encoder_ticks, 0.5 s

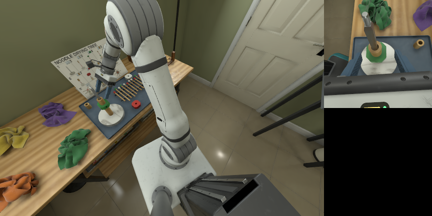R joints -10 24 104 43 71 53, 501 224 209, -28 60 -75, 90 43 0, 71. Torso joints 505. Base. Camera -14 117 673, 48 -26 -84, -47 -88 0
1934,2322,3232,2534,2857,2655,71,505,0,0,2048

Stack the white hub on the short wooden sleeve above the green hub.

2043,2365,3188,2575,2687,2845,71,505,0,0,2048
